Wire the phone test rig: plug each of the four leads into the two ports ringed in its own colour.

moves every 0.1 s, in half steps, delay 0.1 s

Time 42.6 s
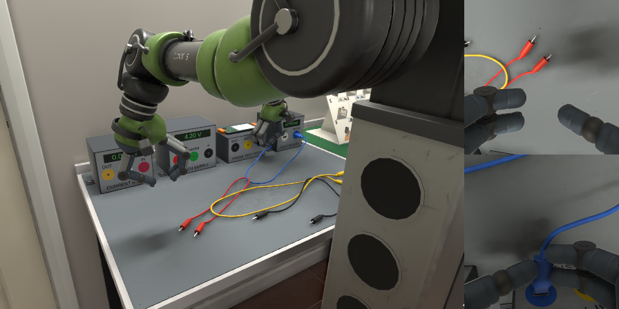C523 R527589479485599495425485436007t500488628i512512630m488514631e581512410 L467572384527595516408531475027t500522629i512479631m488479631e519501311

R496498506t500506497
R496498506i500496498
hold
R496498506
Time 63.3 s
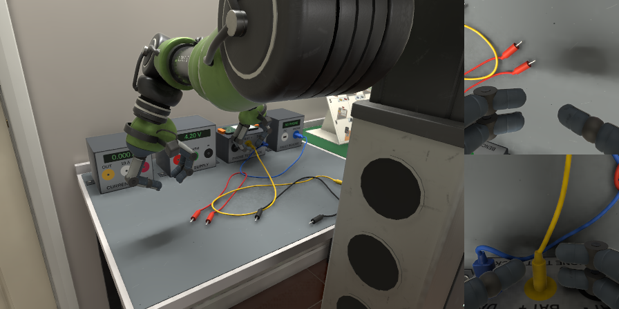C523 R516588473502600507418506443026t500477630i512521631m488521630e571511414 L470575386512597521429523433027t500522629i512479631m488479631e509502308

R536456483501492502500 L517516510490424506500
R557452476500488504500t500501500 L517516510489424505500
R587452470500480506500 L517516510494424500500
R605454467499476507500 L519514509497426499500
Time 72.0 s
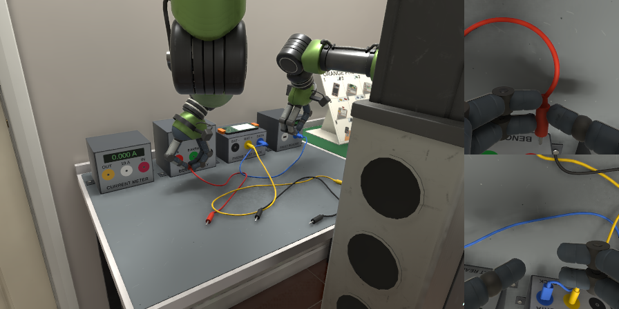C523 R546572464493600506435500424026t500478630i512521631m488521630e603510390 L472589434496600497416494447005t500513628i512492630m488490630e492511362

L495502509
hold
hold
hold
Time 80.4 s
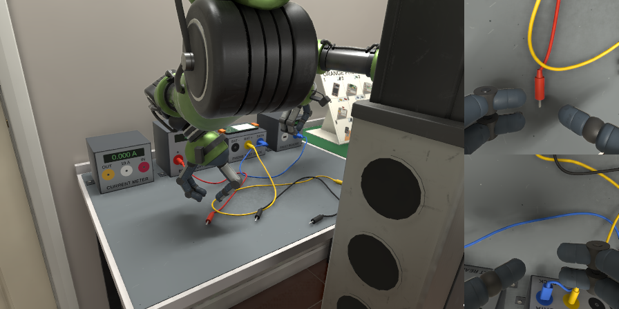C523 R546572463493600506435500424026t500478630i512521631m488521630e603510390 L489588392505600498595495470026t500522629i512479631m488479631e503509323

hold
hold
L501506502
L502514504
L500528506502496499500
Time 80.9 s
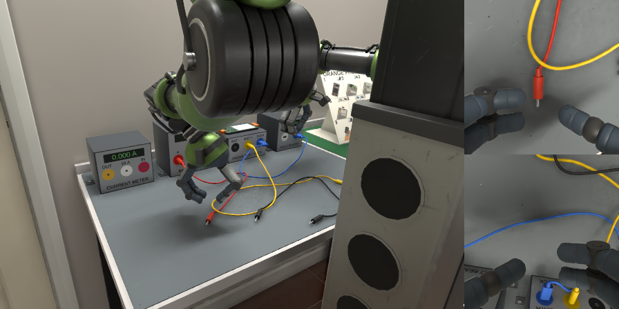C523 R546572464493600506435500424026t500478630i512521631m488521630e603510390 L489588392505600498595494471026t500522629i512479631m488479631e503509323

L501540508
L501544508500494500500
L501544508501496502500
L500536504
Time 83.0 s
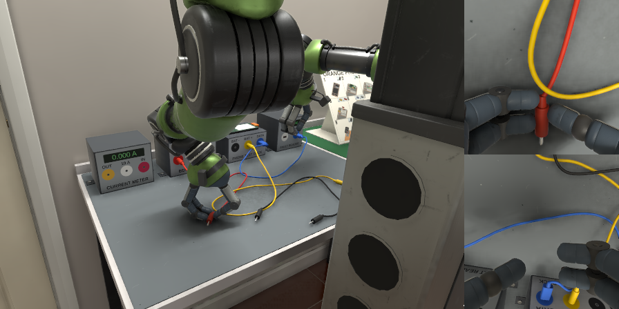C523 R546572463493600506435500424026t500478630i512521631m488521630e603510390 L489600394505600499596495474007t500513629i512490631m488488630e501510328

Lt500495498i500502499m500505499
Lt500492496i500504497m500507497
hold
hold
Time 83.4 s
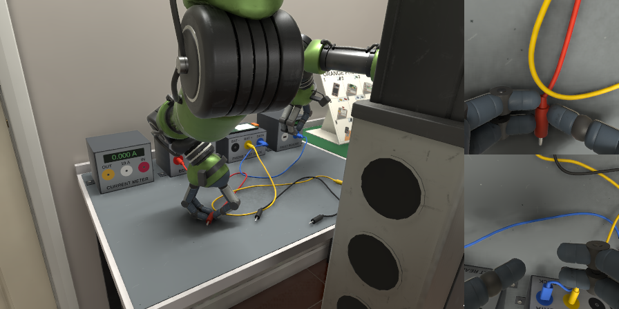C523 R546572464493600506435500424026t500478630i512521631m488521630e603510390 L489600394505600499596495474005t500512628i512491630m488489630e501510328

hold
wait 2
L499496498
L497488497
L484476492
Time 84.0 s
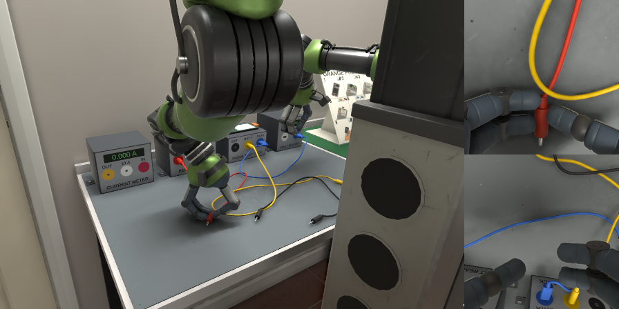C523 R546572464493600506435500424026t500478630i512521631m488521630e603510390 L489600394505600499596495474005t500512628i512491630m488489630e501510327

L465464484
L446454479502506504500
L434450478505516507500
L439446489510532513500
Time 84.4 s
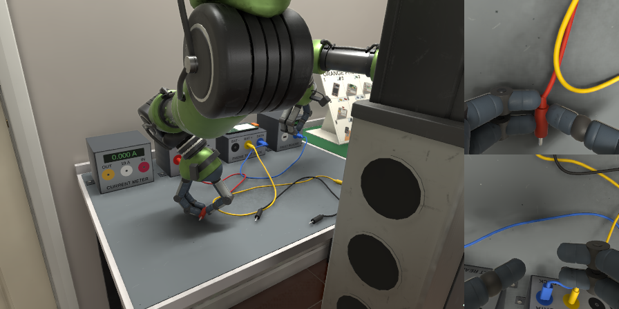C523 R546572464493600506435500424026t500478630i512521631m488521630e603510390 L483594392504600499596496472005t500512628i512491630m488489630e504509327

L451448501513546521500
L463456515517560525500
L471466525517568525500
L475478528516574522500
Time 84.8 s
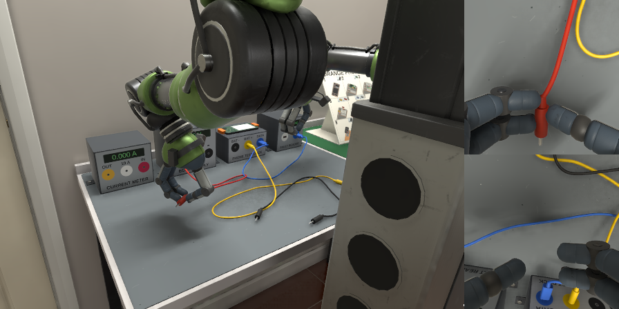C523 R546572464493600506435500424026t500478630i512521631m488521630e603510390 L474586393494599508584509447005t500512628i512491630m488489630e505509325

L476488530512576519500
L474496530506576515500
L471498534501578513500
L471500534498578510500
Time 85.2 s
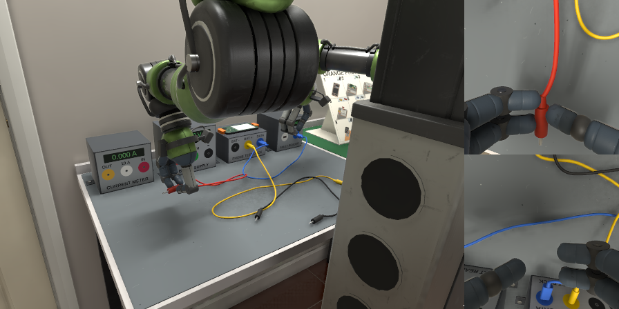C523 R546572463493600506435500424026t500478630i512521631m488521630e603510390 L469584398490598519552521417005t500512628i512491630m488489630e502510327

L471500534497578508500
L471500534492578506500
L471498534487578505500
L471498534481576506500
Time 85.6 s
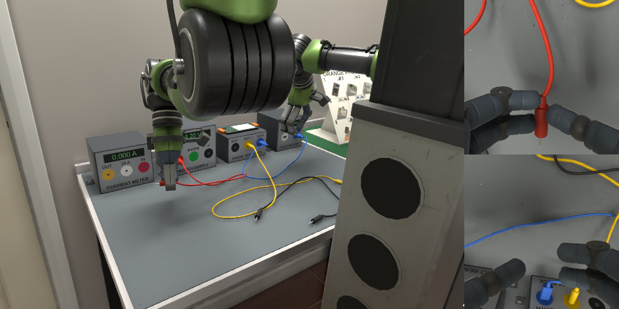C523 R546572464493600506435500424026t500478630i512521631m488521630e603510390 L464584404495598520509520402005t500512628i512491630m488489630e498511333

L473498533477574507500
L475498534472574505500
L475500534469574504500
L475502534471574503500
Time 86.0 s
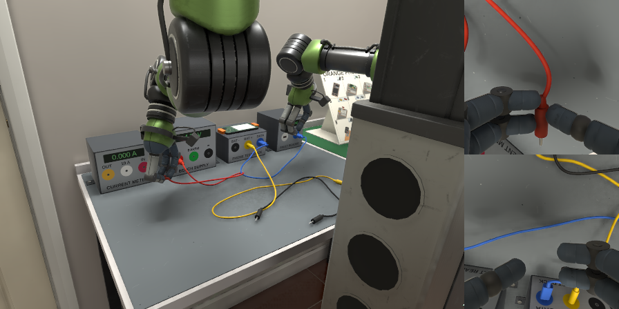C523 R546572464493600506435500424026t500478630i512521631m488521630e603510390 L459584411498600505460504408005t500512628i512491630m488489630e493512343

L474506532478574505500
L474514530488576503500
L472520531494574502500
L474522530498562501500
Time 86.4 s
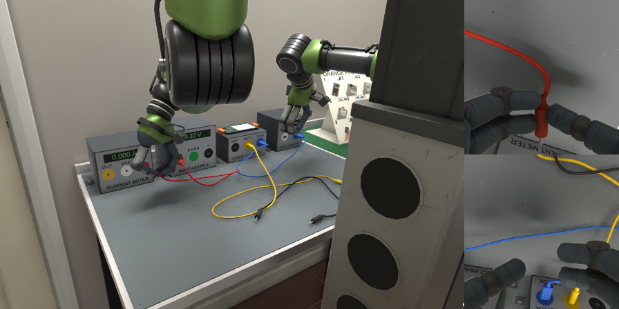C523 R546572464493600506435500424026t500478630i512521631m488521630e603510390 L455586416496600496429495430005t500512628i512491630m488489630e492512349

L476520532501546502500
L482514525503526501500
L486508519503512501500
hold
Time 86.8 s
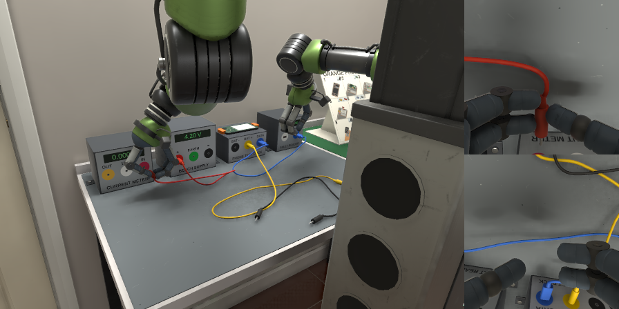C523 R546572464493600506435500424026t500478630i512521631m488521630e603510390 L451589421495600497413494451005t500512628i512491630m488489630e491512351

hold
hold
hold
hold
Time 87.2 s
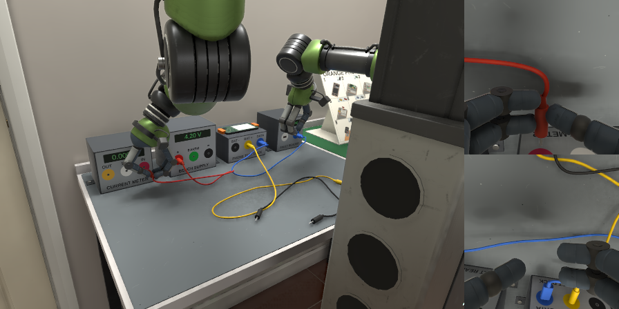C523 R546572464493600506435500424026t500478630i512521631m488521630e603510390 L450589422495600497413494451005t500512628i512491630m488489630e491512351

L499500503t500493496i500505497m500506497
L494500507t500490494i500507496m500508496
L490500513500502500500i500508496m500509496
L487500516t500490494
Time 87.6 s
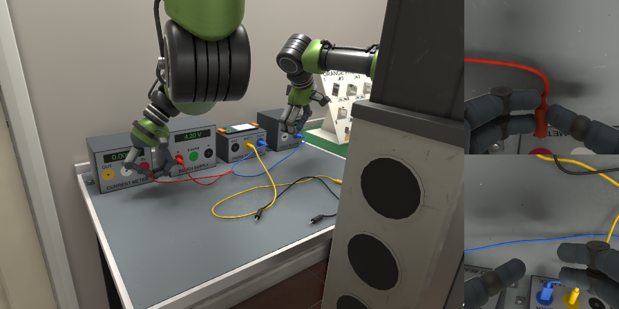C523 R546572464493600506435500424026t500478630i512521631m488521630e603510390 L450589423495600497413494451004t500511628i512491630m488489630e491512353

L488500518
L489500515
L490498513t500490494
L490498513
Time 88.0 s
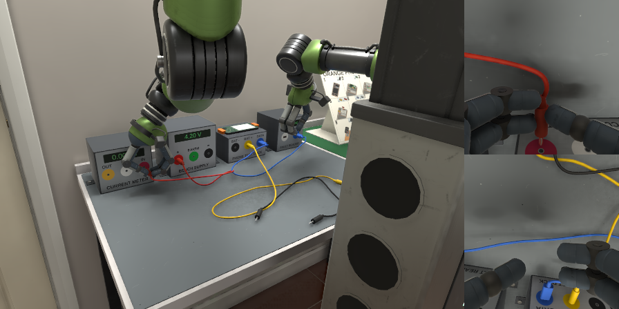C523 R546572464493600506435500424026t500478630i512521631m488521630e603510390 L448590426495600497413494452004t500511628i512491630m488490630e489512356

L491498515
L491498515
L488498518
L487496521
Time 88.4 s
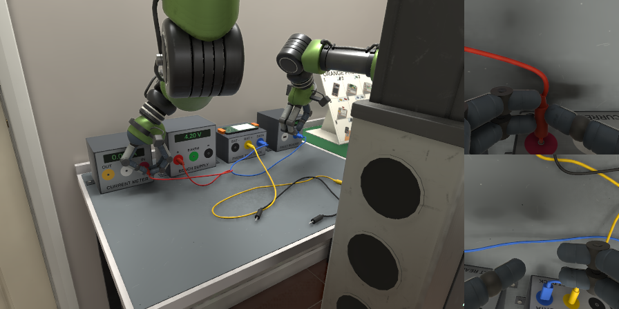C523 R546572463493600506435500424026t500478630i512521631m488521630e603510390 L446590427495600497413494452004t500511628i512491630m488490630e489512359

L487496521
L487494521
L487494521502500499500
L487492521
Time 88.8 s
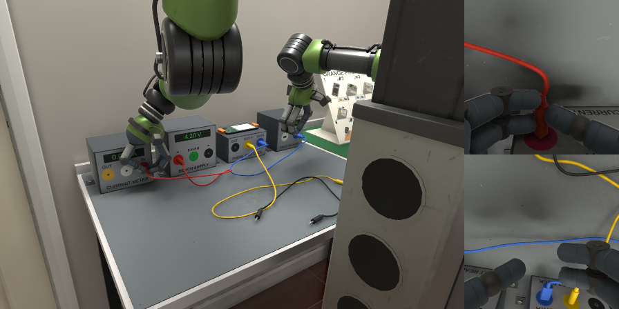C523 R546572463493600506435500424026t500478630i512521631m488521630e603510390 L445589429495600497412494452004t500511628i512491630m488489630e488511361

hold
Lt500492495i500507496
hold
Lt500494497i500505498m500507497
Lt500497499i500503499m500504498
Lt500499500i500502500m500503499
L494498511
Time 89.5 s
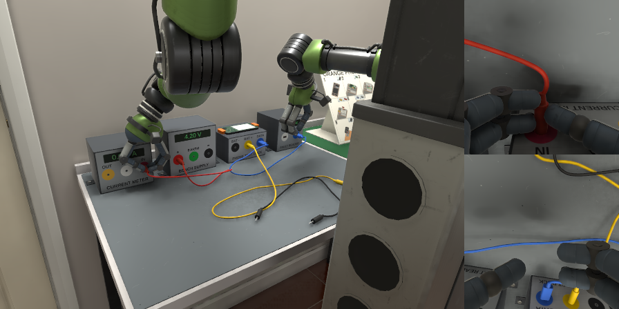C523 R546572463493600506435500424026t500478630i512521631m488521630e603510390 L445589430496600497412495452005t500512628i512490631m488489631e488511361

L497500508t500498499i500502499
L501500502t500497499i500503499m500504498
L503502497
L504502494
hold
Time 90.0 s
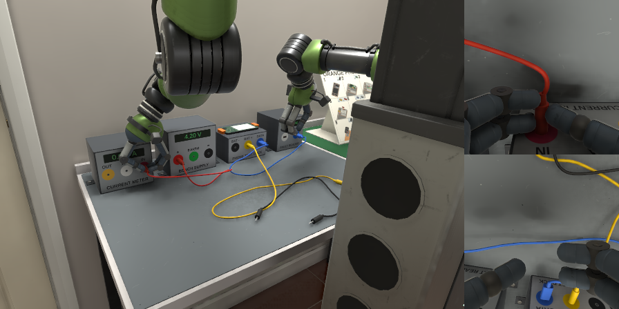C523 R546572464493600506435500424026t500478630i512521631m488521630e603510390 L445589430495600498412495452005t500512629i512490631m488489631e488511360

hold
hold
R497502488500492500500 Lt500499499i500501499m500502499
R493504477499482498500 Lt500503500i500496499m500497499
R482508458499464498500 Lt500508501i500491500m500492500
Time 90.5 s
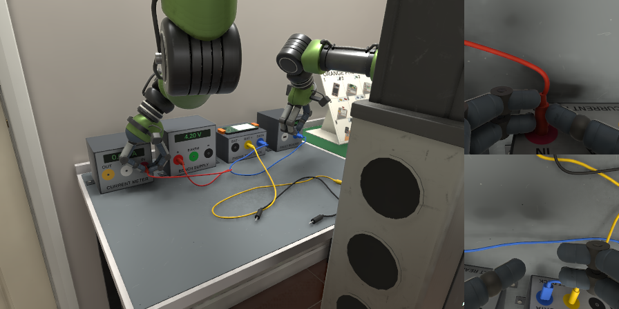C523 R545572462493600506438500422026t500478630i512521631m488521630e604509390 L445589429496600498412495452007t500513629i512490630m488488631e488511360

R473512440501448497500 Lt500509501i500489500m500491500
R467516425501436497500 L501494497t500508501
R465518415501428497500 L502486495t500504500m500496500
R462520414499426498500 L501472487
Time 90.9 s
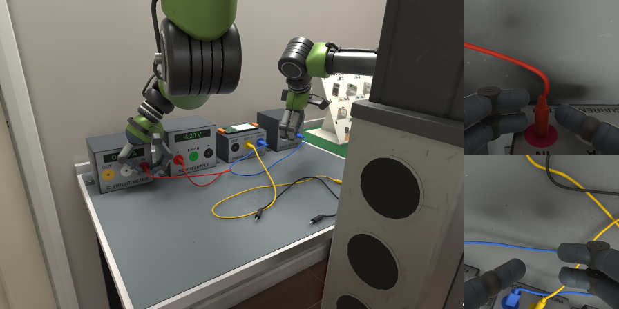C523 R540575451494600504467502406026t500478630i512521631m488521630e612507390 L445589429496600497412495452025t500522630i512479630m488480631e488512359

R461520412499424498500 L498460475503502497500
R461520412501424497500 L486450452508506492500
R461520412501422497500 L470446428512510486500
R462520410502424499500 L455446404515514483500
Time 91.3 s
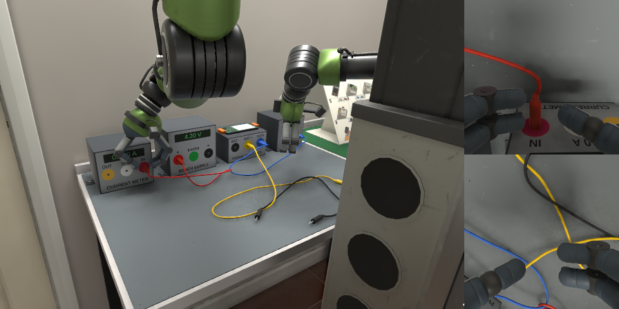C523 R534578437495600502511503401026t500478630i512521631m488521630e620506396 L444581423500600501411500454026t500522629i512479630m488479631e491512350

R460520410502424499500 L443446389518516480500
R460518410502424499500 L438448383519518477500
R461518412502424499500 L435448382518518475500
R461514412502424499500 L438448387516518476500
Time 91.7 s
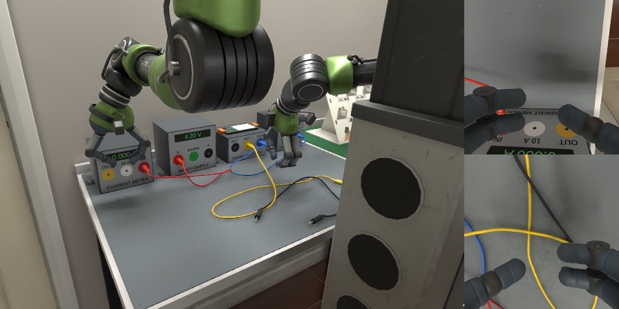C523 R528581424495600502549504413026t500478630i512521631m488521630e622505404 L435573406512599510408515463026t500522629i512479630m488479631e499512339

R462512414502424499500 L443450394515518479500
R459508413502424499500 L453460413511514485500
R462508414502424499500 L467472436506510489500
R463514418501428502500 L481484465502506495500
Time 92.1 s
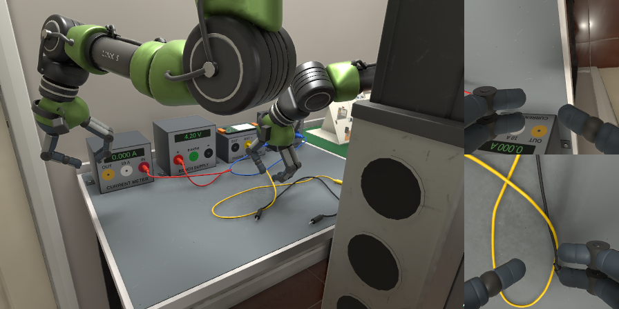C523 R520583407496600502585504447026t500478630i512521631m488521630e619506411 L426565389526595517408529474026t500522629i512479630m488479631e502512341

R467520425501434502500
R473522442501450502500
R480520458501464502500 L502500499500500500500
R493514477
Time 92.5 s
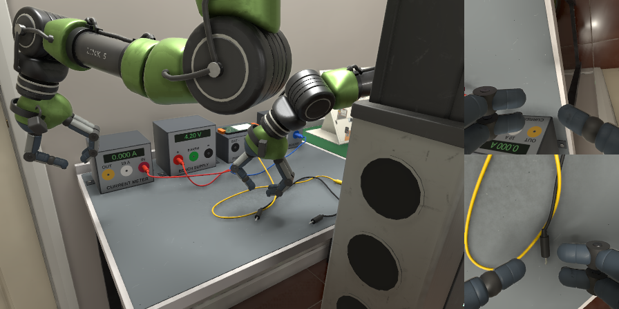C523 R515586397495600501597505476026t500478630i512521631m488521630e615507413 L424564387527595516408530475026t500522629i512479630m488479631e502512342

hold
hold
hold
hold
R500512496500504500500t500505500i500495500m500495500
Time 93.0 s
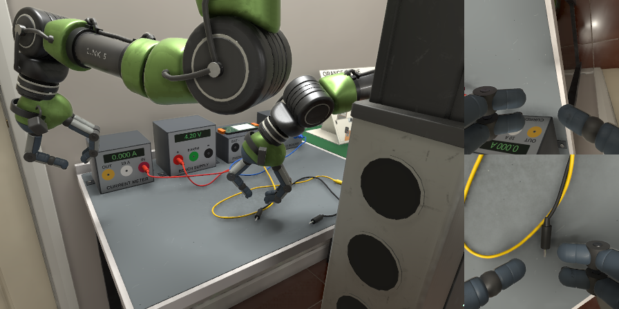C523 R515588395494600501598506481026t500478630i512521631m488521630e615508413 L424564387527595517408531475026t500522629i512479630m488479631e502512342

R500526494500510500500
R500544489500516500500t500502500i500498500m500498500
R502552488500520500500t500505498i500497499m500497499
R502550490500516500500t500501500i500499500m500499500
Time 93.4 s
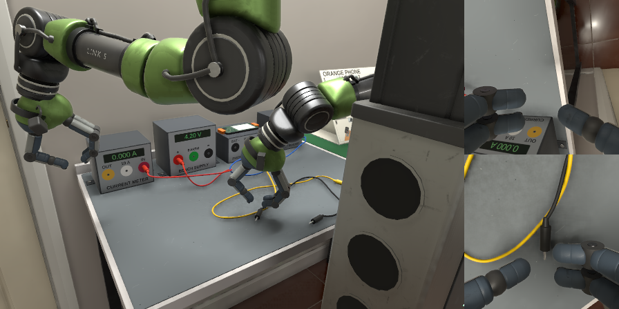C523 R514594394495600501596506474018t500483629i512517631m488517630e611509413 L424564387527595517408531475026t500522629i512479630m488479631e502512342

R502542495500510500500
R504528505
R505516513
R510506524
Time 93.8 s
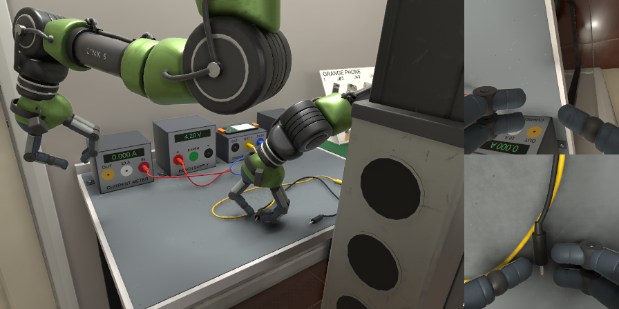C523 R515599394495600502595505469016t500483630i512516631m488516630e609509413 L424564387527595517408531475026t500522629i512479630m488479631e502512342

R512502528
R510502524
R507504517
hold
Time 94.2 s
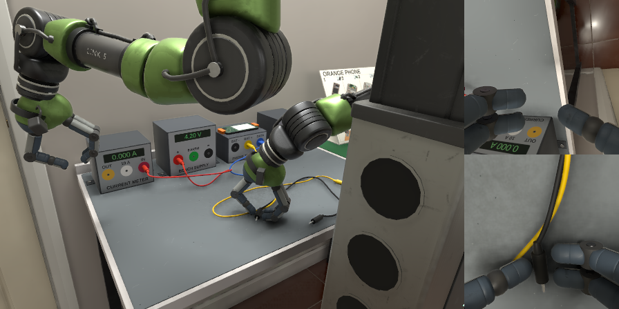C523 R516600398495600501595506469016t500483630i512516631m488516630e611509411 L424564387527595517408531475026t500522629i512479630m488479631e502512342

Rt500499500
hold
hold
R503502503
R504502505
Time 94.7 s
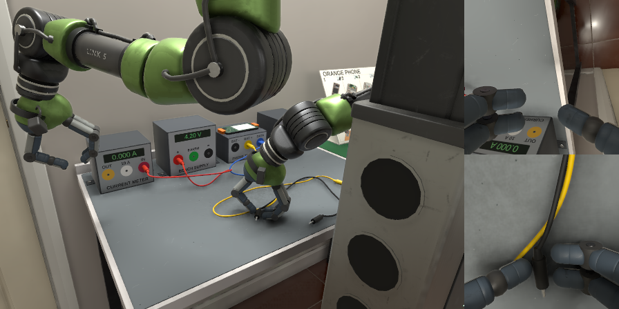C523 R516600399495600501595506469016t500483629i512516630m488516630e612509411 L424564387527595517408531475026t500522629i512479630m488479631e502512342

R504502505
R504504505m500499501
Ri500500501
Rt500499501
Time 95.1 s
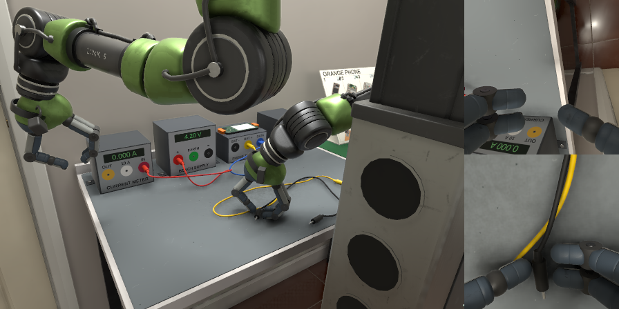C523 R516600399495600501595506469016t500483629i512516630m488516630e612509411 L424564387527595517408531475026t500522629i512479630m488479631e502512342

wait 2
Rt500505500i500495500m500495500
hold
Rt500505500i500495500m500495500
Rt500505500i500495500m500495500
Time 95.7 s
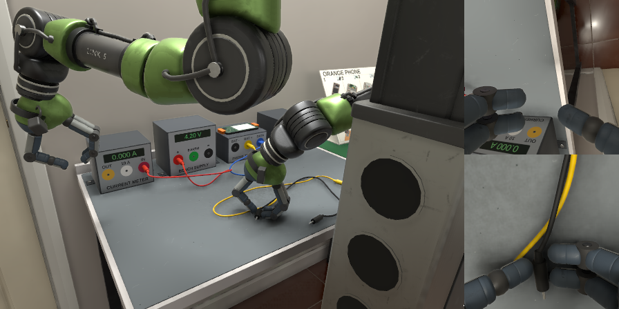C523 R516600399494600501595506470009t500486629i512512630m488512631e612509411 L424564387527595517408531475026t500522629i512479630m488479631e502512342

Rt500499500i500495500m500501500
Rt500499500i500495500m500501500
Ri500494500
hold
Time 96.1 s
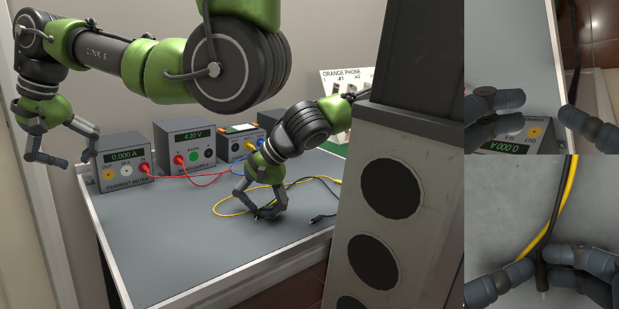C523 R516600399495600501595506469008t500485629i512508631m488512631e612509411 L424564387527595517408531475026t500522629i512479630m488479631e502512342

Ri500494500
Rt500502499i500498499m500498499
Rt500505497i500497497m500496498
Rt500508495i500495496m500494497
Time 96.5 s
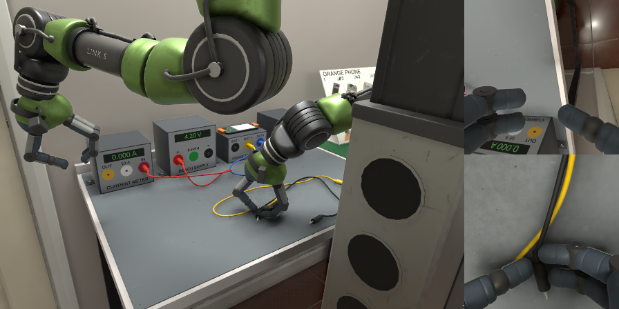C523 R517600399495600502595506469007t500485629i512506631m488512631e612509411 L424564387527595517408531475026t500522629i512479630m488479631e502512342

Rt500508496
hold
hold
hold
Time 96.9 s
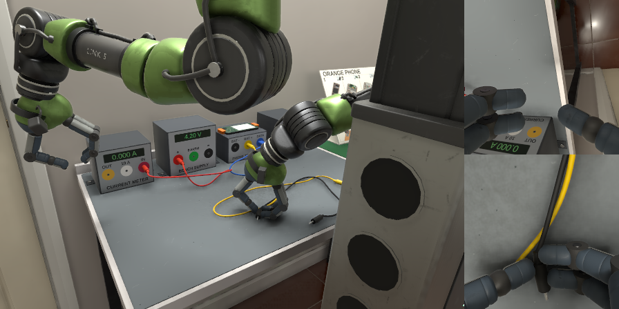C523 R517600399495600501595505469005t500487628i512506630m488511630e612509411 L424564387527595517408531475026t500522629i512479630m488479631e502512342

R502496499
R501486502500502500500
R497462508500512500500
R491438515500524500500
R486422528500544500500
